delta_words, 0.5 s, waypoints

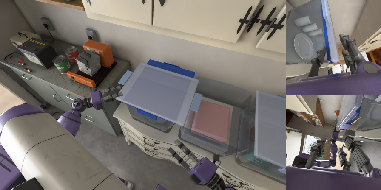R 132 654 183, -67 0 74, 0 100 0, 52. L -173 703 516, 95 0 31, 0 -100 -1, 52. Camera 981, -3 81 59, 100 4 0

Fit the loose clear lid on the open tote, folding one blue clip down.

R right 0 L right 0 close 44
